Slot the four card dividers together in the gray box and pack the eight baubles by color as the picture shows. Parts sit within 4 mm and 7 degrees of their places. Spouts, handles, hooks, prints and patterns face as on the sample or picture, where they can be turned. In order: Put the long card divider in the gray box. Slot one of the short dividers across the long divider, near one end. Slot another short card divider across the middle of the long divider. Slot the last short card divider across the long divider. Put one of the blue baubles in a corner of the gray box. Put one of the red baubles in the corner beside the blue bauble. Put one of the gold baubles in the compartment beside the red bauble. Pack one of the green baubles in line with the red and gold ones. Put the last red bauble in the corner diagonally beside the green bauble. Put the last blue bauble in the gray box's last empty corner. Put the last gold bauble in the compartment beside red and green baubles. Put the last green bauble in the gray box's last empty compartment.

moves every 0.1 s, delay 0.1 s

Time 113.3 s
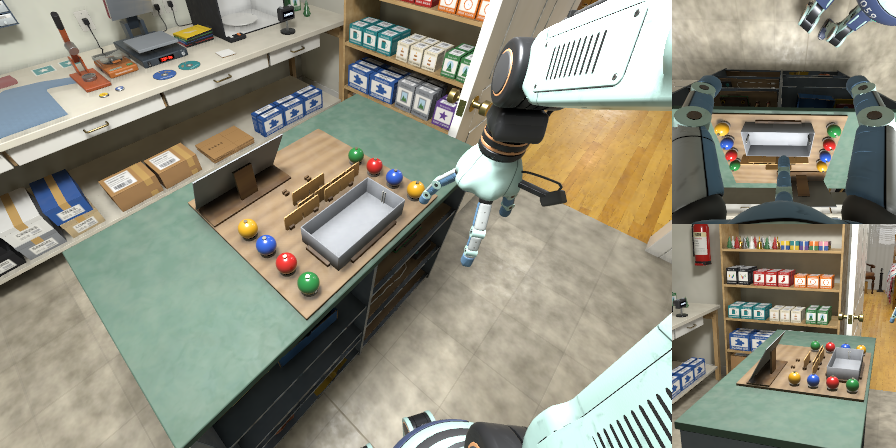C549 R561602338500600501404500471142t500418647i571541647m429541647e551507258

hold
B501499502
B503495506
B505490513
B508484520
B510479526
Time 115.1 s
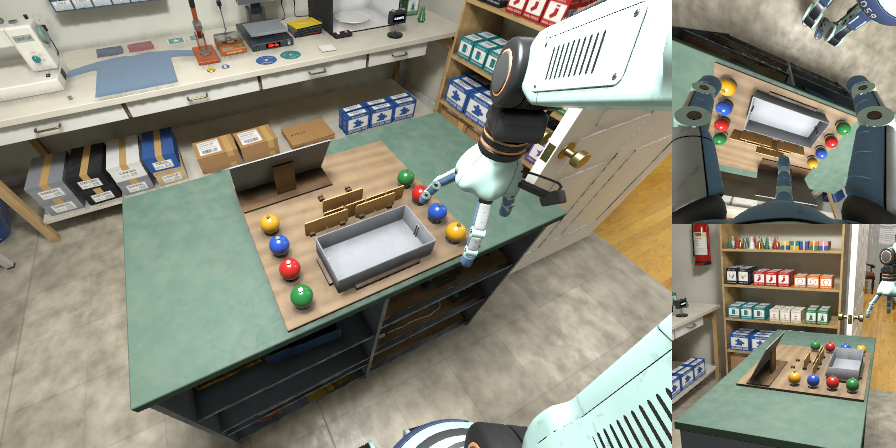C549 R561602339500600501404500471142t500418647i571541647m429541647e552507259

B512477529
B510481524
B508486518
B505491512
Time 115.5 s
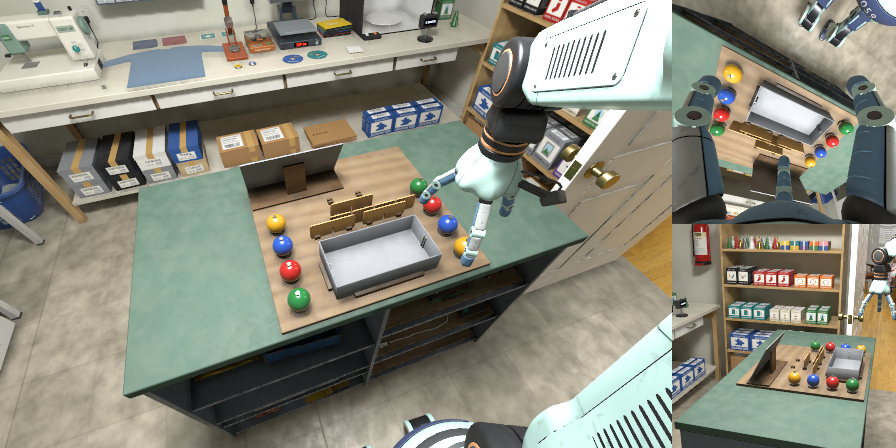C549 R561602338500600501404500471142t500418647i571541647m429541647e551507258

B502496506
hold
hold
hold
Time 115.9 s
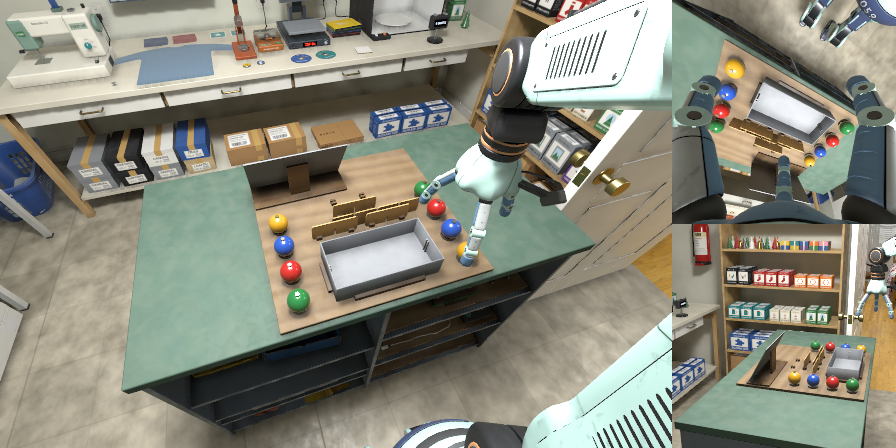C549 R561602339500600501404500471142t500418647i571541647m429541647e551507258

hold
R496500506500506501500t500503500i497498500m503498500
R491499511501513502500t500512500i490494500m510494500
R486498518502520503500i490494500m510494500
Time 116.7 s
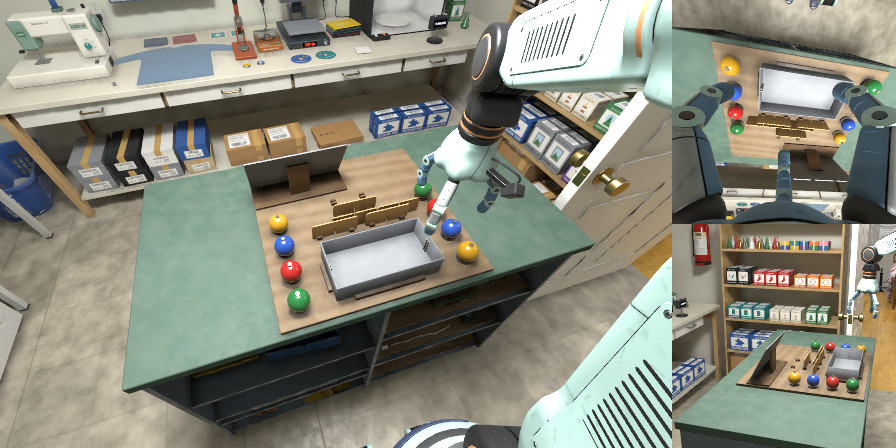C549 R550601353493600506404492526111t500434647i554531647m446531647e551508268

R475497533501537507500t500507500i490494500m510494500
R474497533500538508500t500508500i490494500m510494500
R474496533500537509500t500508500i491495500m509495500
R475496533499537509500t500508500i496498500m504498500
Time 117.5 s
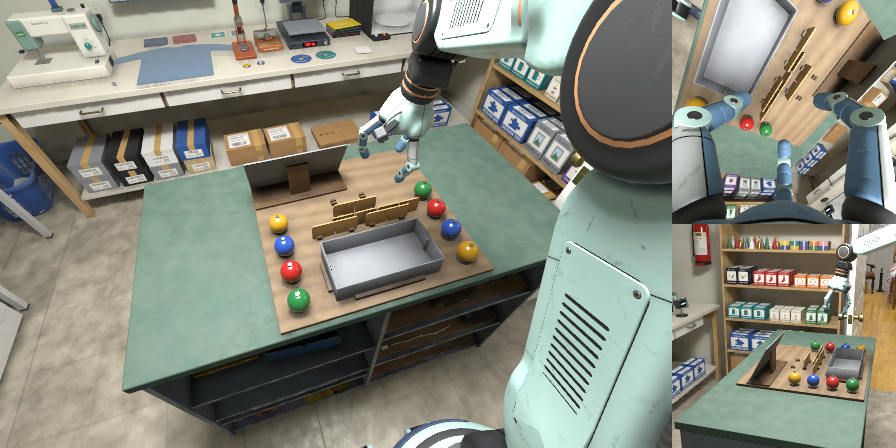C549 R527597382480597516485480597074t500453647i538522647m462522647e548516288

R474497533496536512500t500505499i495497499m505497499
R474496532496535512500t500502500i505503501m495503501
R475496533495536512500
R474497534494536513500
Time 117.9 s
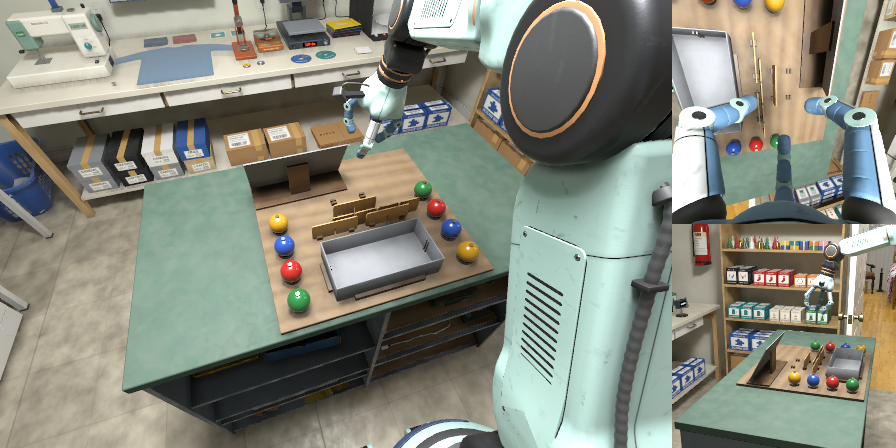C549 R517596395475594521533488594066t500457646i534520646m466520646e545522298

R474497534494536514500
R475497533494535514500
R476497531493533514500
R478497528493529513500
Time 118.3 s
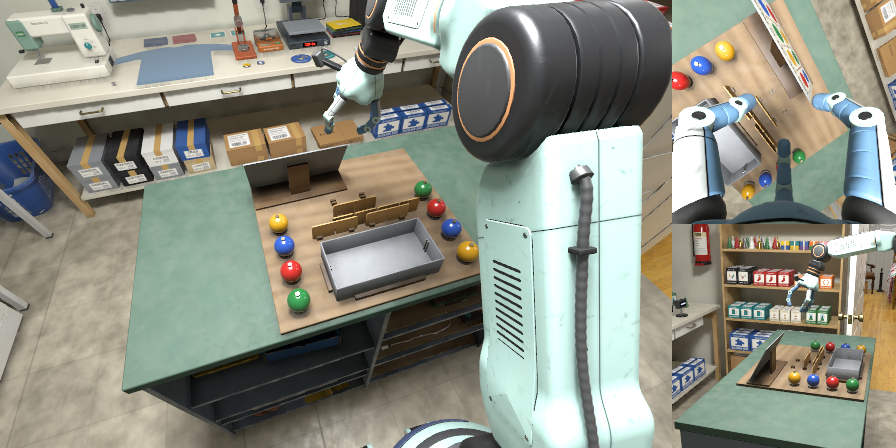C549 R506594410468591527576508564072t500456646i538522647m462522647e541531309

R483498523495523511500
R488499516497516508500
R493499509498510505500
R497499504
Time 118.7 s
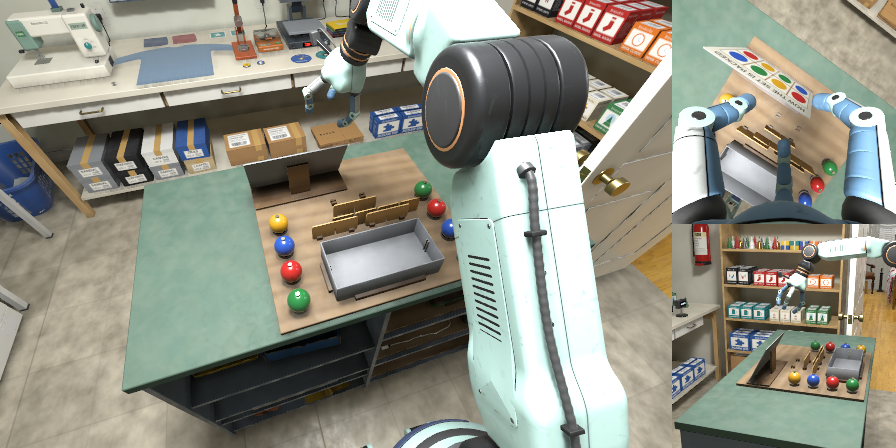C549 R499594418464588530590524537072t500456646i538522647m462522647e539537315

R499500501500501501500
hold
hold
hold
hold
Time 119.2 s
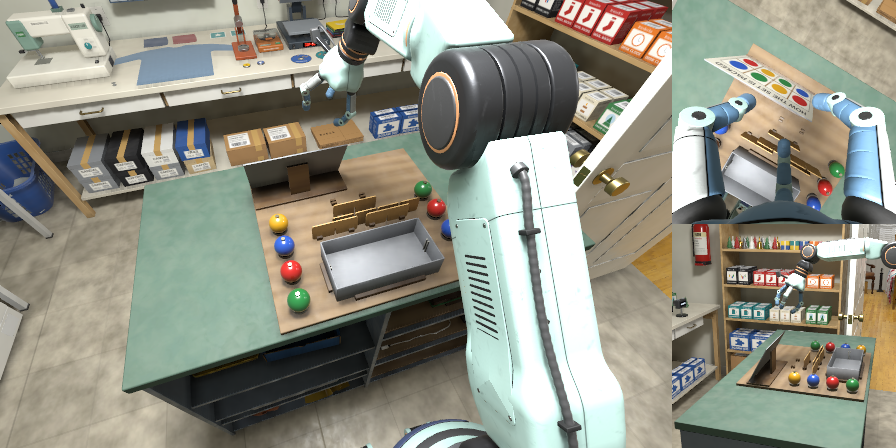C549 R499593419464588530590525535072t500456646i538522647m462522647e539537315

hold
R503504497501495497500t500512500i490494500m510494500
R506510492502489493500
R510517487503481489500t500512500i489494500m511494500
R513523483503475486500t500510500i490494500m510494500
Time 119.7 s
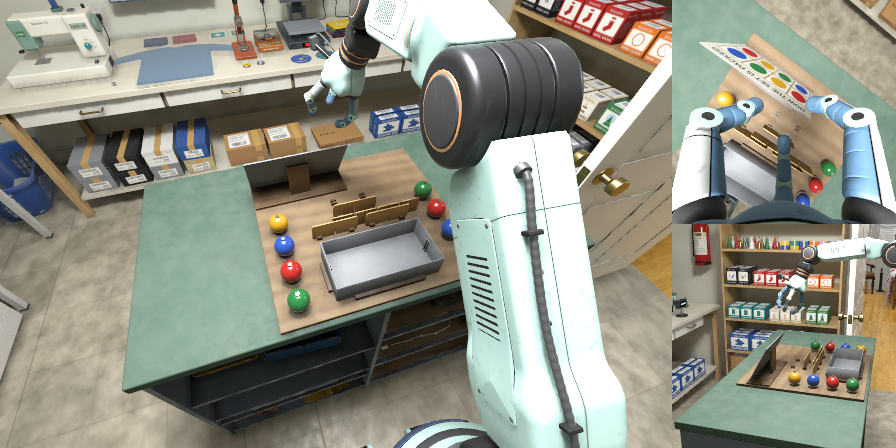C549 R501598416468590527585516550050t500468646i529517647m471517647e539535314

R515527479502470485500t500507498i490494497m510494497
R516529478502467484500t500504500i496498500m504498500
R518531477501464484500t500507498i491495497m509495497
R518531477500464485500t500515494i482489491m518489491
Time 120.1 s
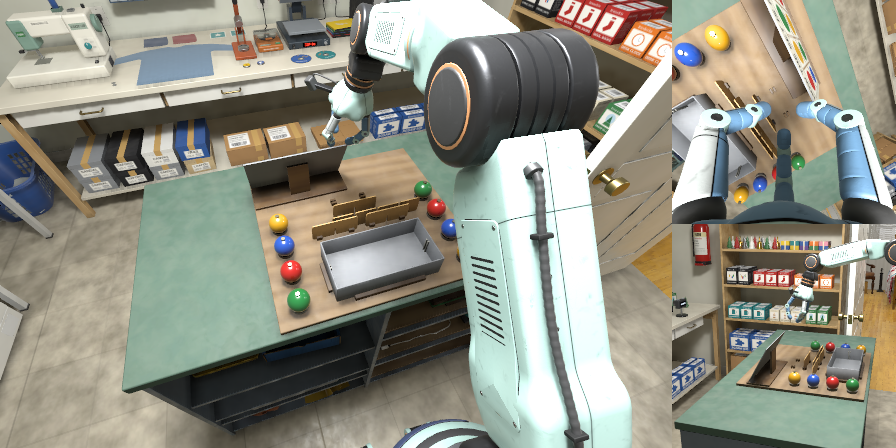C549 R509611406479596517553496585031t500476646i520512646m480512646e540533312

R517530477499464486500t500502500i496498499m504498499
R516530478497463487500t500494503i507504504m493504504
R515529480496463487500
R514527482495465489500
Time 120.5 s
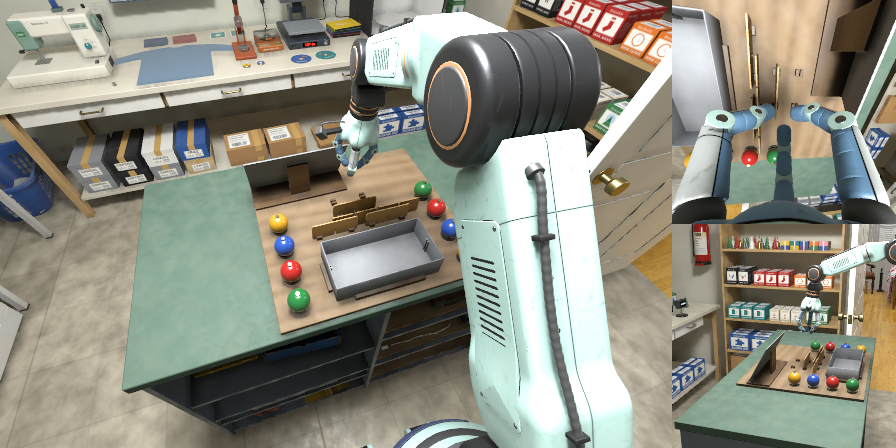C549 R516624396492599507500493600028t500477646i519511646m481511646e539534312

R511526485495471492500
R509528488496480495500
R506532491498490497500
R504532495
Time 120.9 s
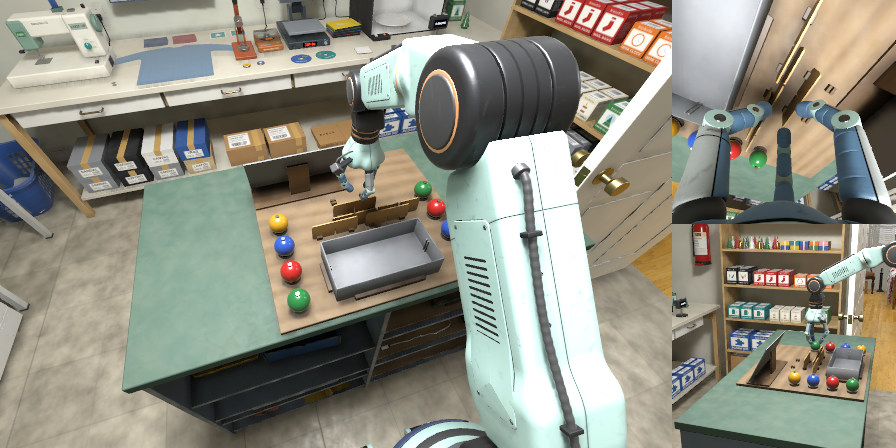C549 R520636391500600500468500595032t500476647i521512647m479512647e538536314

R502526497
R501517499500500500500
R500508499
R500502500
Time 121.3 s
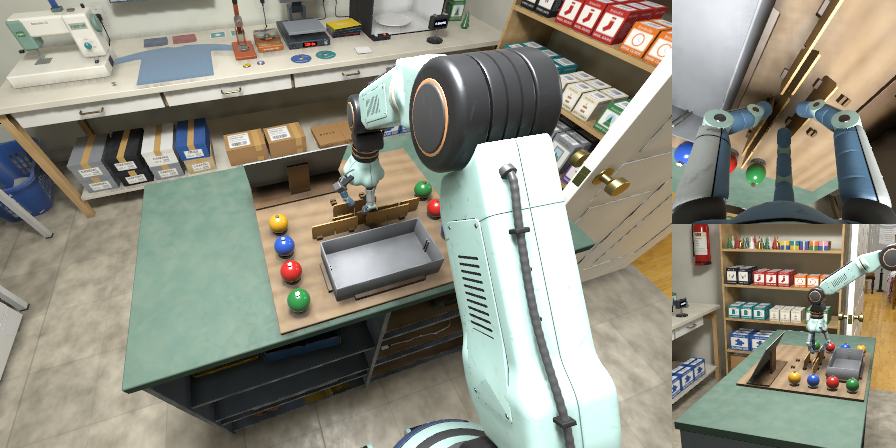C549 R521645390500600500468500595032t500476647i521512647m479512647e538539316

hold
hold
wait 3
R500510501500501500500t500505500i495497500m505497500
R500520503500502500500
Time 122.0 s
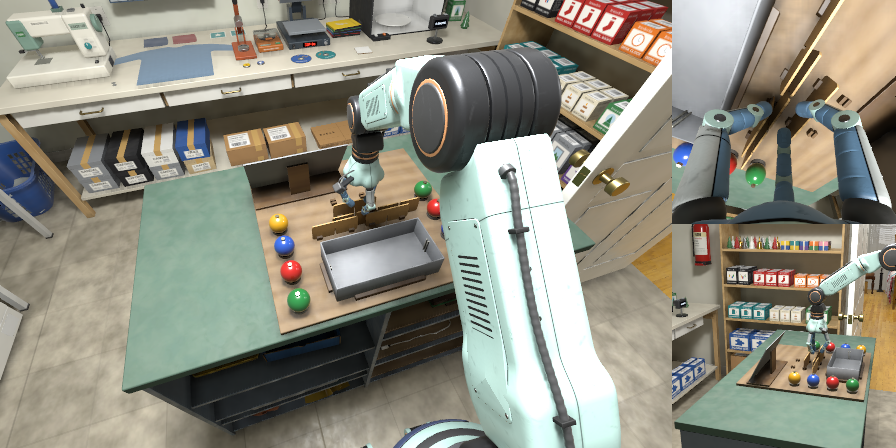C549 R521645390500600500468500595032t500476647i521512647m479512647e538540317

R499521502t500505500i495497500m505497500
R499517501t500505500i495497500m505497500
R500512500t500505500i495497500m505497500
R500508500t500505500i495497500m505497500
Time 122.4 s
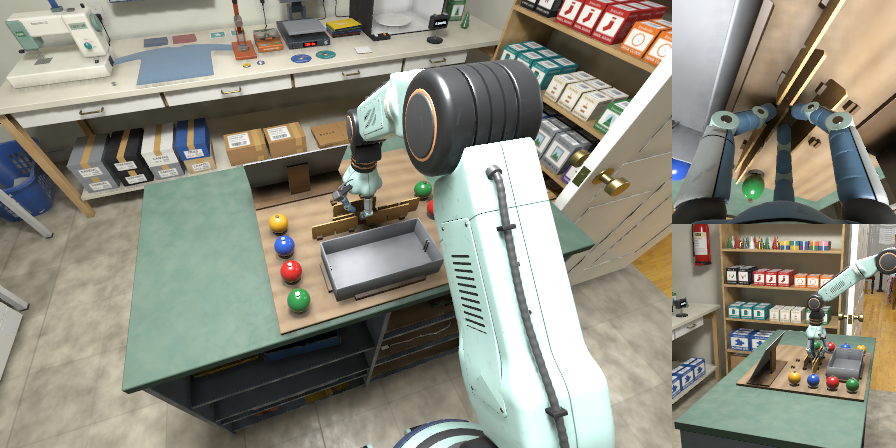C549 R521653391500600500470500595018t500483647i515508647m485508647e537543320

R500504500t500505500i495497499m505497499
Rt500505500i495497499m506497499
Rt500505500i495497500m505497500
Rt500501500i496497500m504497500
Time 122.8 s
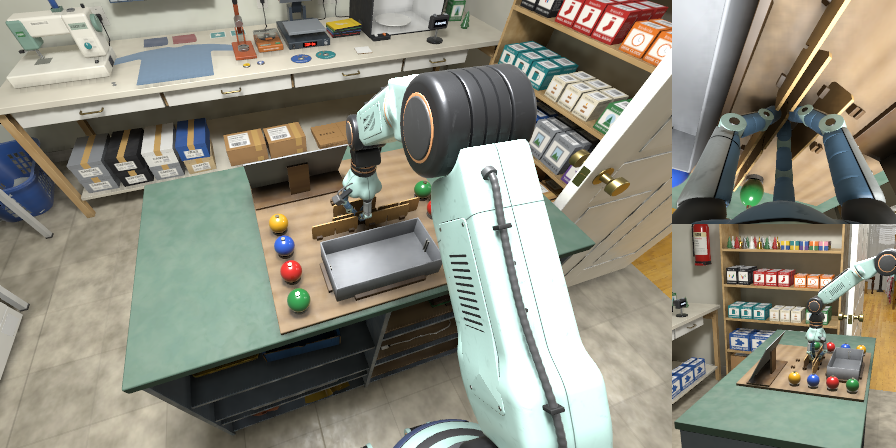C549 R521655391500600500470500595005t500489647i509505647m492505647e537544320

Rt500502499i499499499
Rt500506497i495496496m506496496
Rt500511495i490494493m510494493
Rt500513493i486492491m513492490
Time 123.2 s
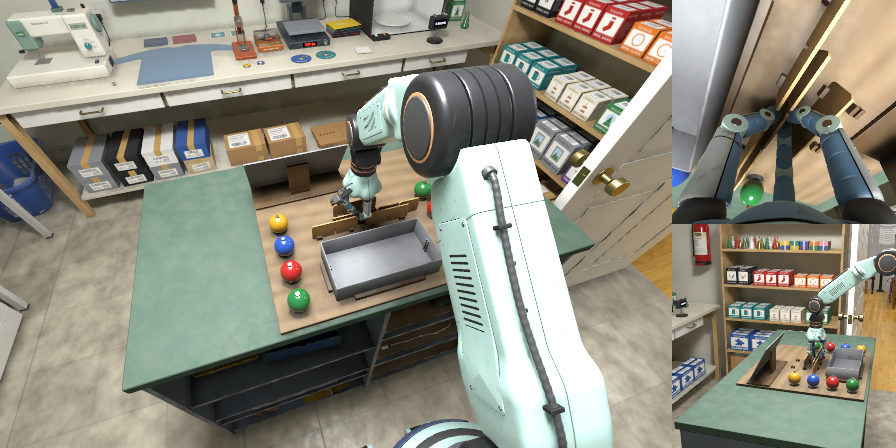C549 R521655391500600500470500595002t500489647i507504646m494504647e537544320

R500495500500499500500t500512494
R500488500
R500476500
R500466499500501500500
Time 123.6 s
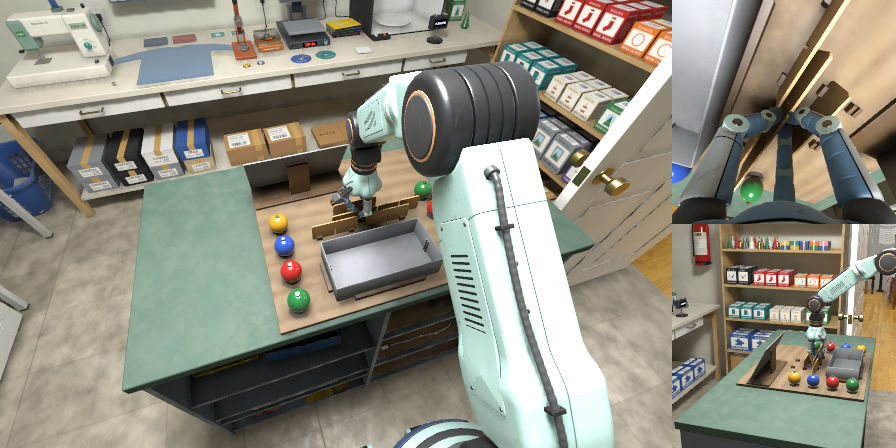C549 R521649391500600500469500595000t500490647i506505646m494504646e537541318

R500459492
R500461483
R500474467
R499490453
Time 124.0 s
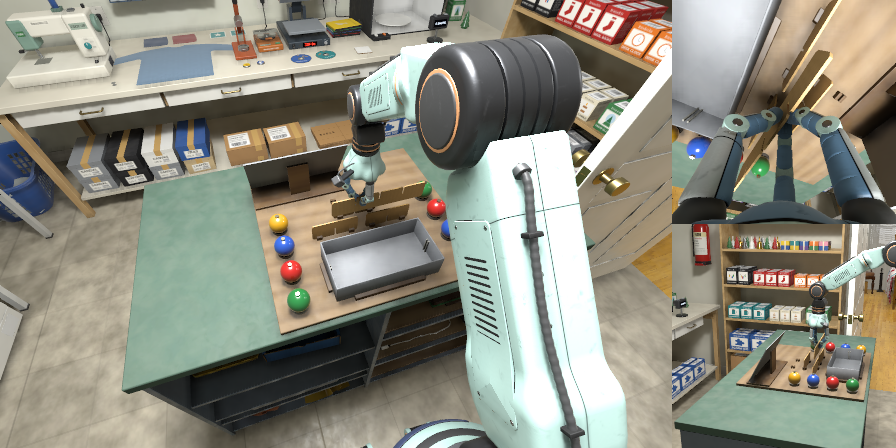C549 R521635385500600500470500595000t500490647i506505646m494504646e539530308

R499498447
R500500447
R500502454
R499504464
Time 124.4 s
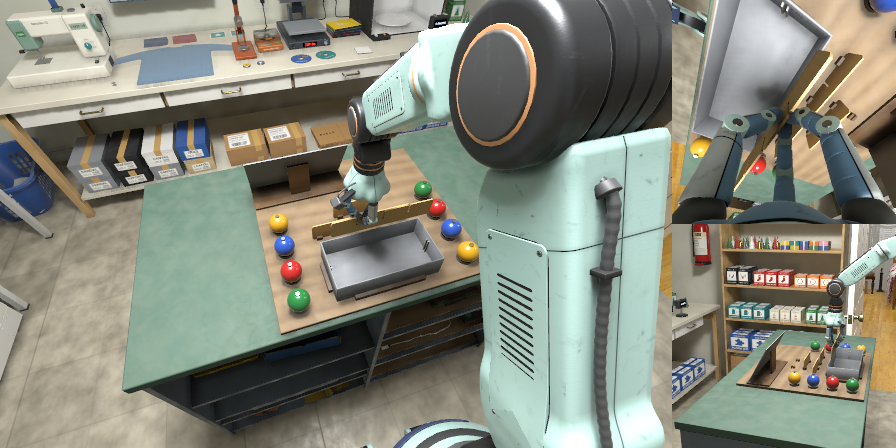C549 R521634363500600501469499595000t500490647i506505646m494504646e540520294

R499507476
R500508488
R500505496
R500502500
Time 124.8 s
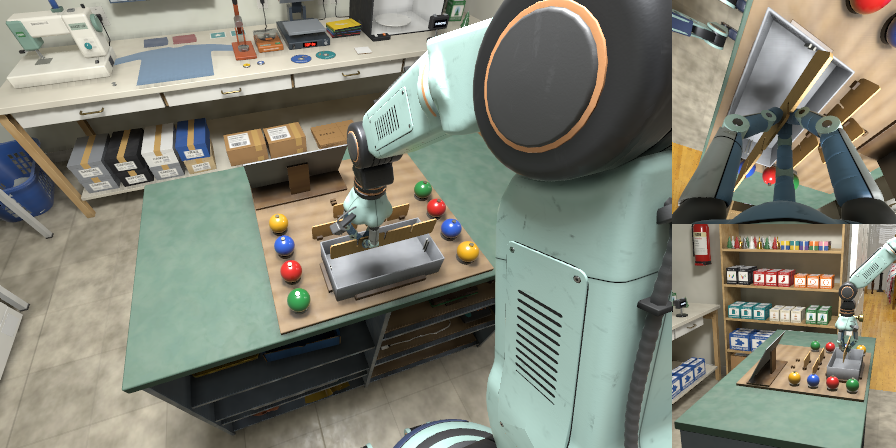C549 R520637354500600500470500595000t500490647i506505646m494504646e541518291

hold
hold
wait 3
R499501500
R499503501498501499500
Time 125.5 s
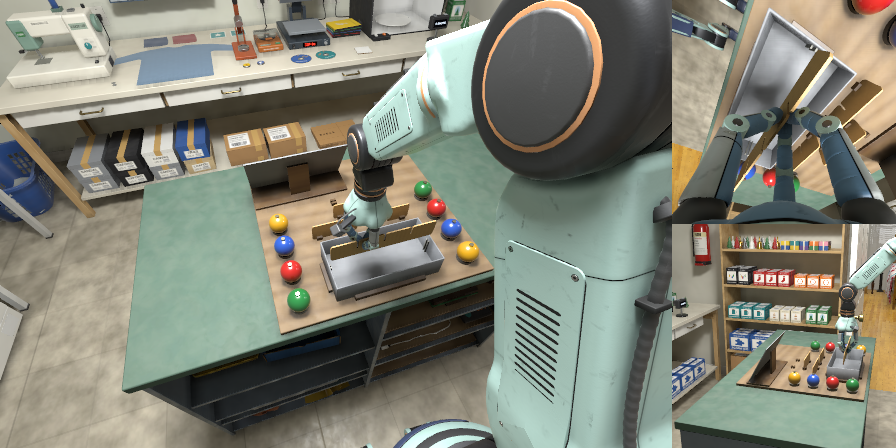C549 R520637354500600500470500595000t500490647i506505646m494504646e540518291

R498505501497501499500
R498506501498500499500
R499505501499500499500
R500505500
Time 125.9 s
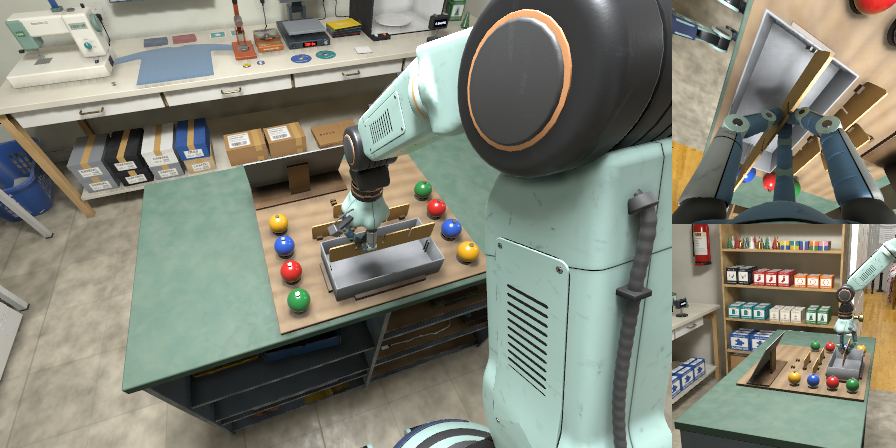C549 R520639354501600497470504595000t500490647i506505646m494504646e539520294

R500506500
R500506500
R500506500
R500505500
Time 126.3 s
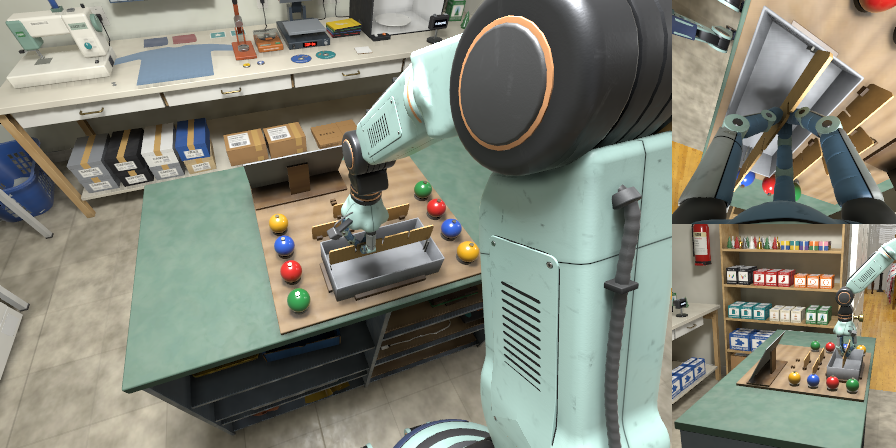C549 R520642354502600496470504595000t500490647i506505646m494504646e539521295

R500504500
R500504500
R500504500
R500503500
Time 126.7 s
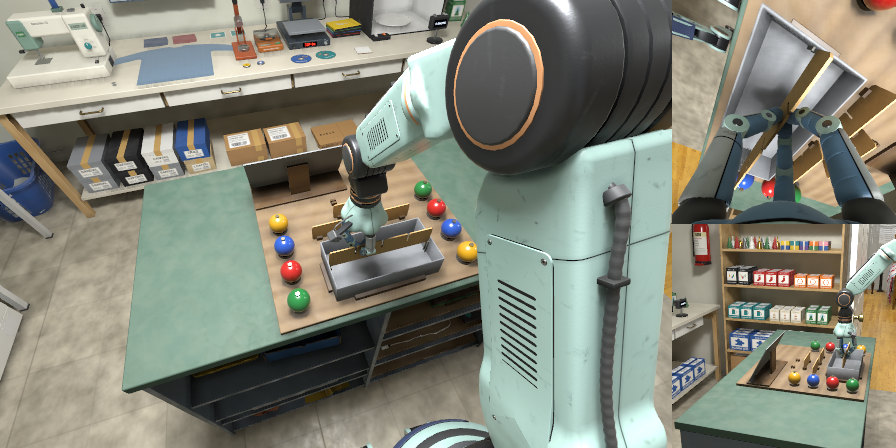C549 R520644355502600497470504595000t500490646i506504646m494504646e538522296

hold
hold
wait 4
R501500499
R501501499500499499500
